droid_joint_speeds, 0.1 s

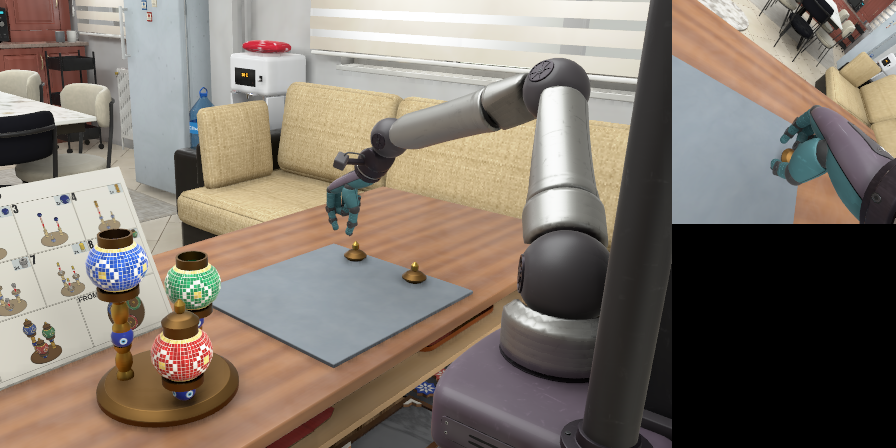R joints 60 57 53 75 -50 33 7, 650 -279 110, 0 1 -100, 99 -15 0, 15, tips 15 26 124, 15 68 125, 6 43 74, -10 40 66, -21 40 59. Torso joints 595. Base. Camera -220 772 566, 61 -73 -31, -76 -65 2

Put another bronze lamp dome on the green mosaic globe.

[-0.06, 0.47, 0.06, -0.72, -0.01, 0.23, -0.30, 0.85, 0.000, 0.000, 0.000, 0.000, 0.000, 0.000, 0.000, 0.000, 0.000, 0.000, 0.000, 0.000, 0.000, 0.000, 0.000, 0.001, 0.000, 0.000, 0.00]
